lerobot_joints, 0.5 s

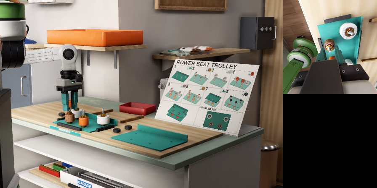R joints -30 79 88 115 -81 -96 -126, 673 -177 86, 0 0 -100, 67 -74 0, 33. Torso joints 427. Base. Camera -1092 -309 449, 98 -9 -17, -9 -100 0
{"j1.pos": -30.4, "j2.pos": 79.0, "j3.pos": 87.8, "j4.pos": 114.7, "j5.pos": -81.0, "j6.pos": -96.4, "j7.pos": -125.8, "grip.pos": 35, "t1.pos": 427.0, "forward.pos": 0.0, "left.pos": 0.0, "turn_left.pos": 0.0}

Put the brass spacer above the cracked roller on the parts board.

{"j1.pos": -30.9, "j2.pos": 78.0, "j3.pos": 89.5, "j4.pos": 114.2, "j5.pos": -79.2, "j6.pos": -95.4, "j7.pos": -125.1, "grip.pos": 35, "t1.pos": 428.0, "forward.pos": 0.0, "left.pos": 0.0, "turn_left.pos": 0.0}
